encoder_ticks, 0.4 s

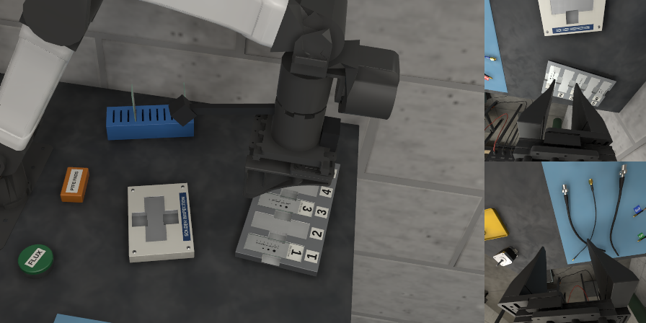R joints 1 29 70 85 90 1, 398 -295 116, -7 -1 -100, 0 100 -1, 75. L joints 0 27 75 80 89 0, 403 297 105, -2 -1 -100, 0 100 -1, 35. Camera 443 -246 711, -7 69 -73, 99 15 5
2059,2379,2844,3016,3076,2060,75,2049,2358,2896,2953,3062,2050,35

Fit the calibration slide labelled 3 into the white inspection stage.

2059,2379,2844,3016,3076,2060,75,1986,2335,3039,2701,3037,1941,35
